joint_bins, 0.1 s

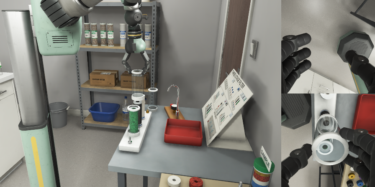R joints 121 30 -113 139 -67 9 -146, 366 -118 1164, 7 0 -100, 95 -31 6, 49, tips 0 -31 144, 23 25 145, 0 36 147, -23 29 146. L joints 139 55 -147 75 -83 28 -165, 524 548 1254, 1 -1 -100, 11 -99 1, 52, tips 0 36 145, 23 -33 147, 0 -34 146, -23 -34 146. Torso joints 914. Base. Camera 125 -1115 1429, 24 91 -34, 97 -25 0

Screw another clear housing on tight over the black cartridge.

124 127 126 127 128 125 128 69 128 128 128 128 128 128 128 128 128 128 128 128 128 128 128 128 128 128 128 105 128 128 128 128 128 128 128 128 128 128 128 128 128 128 128 128
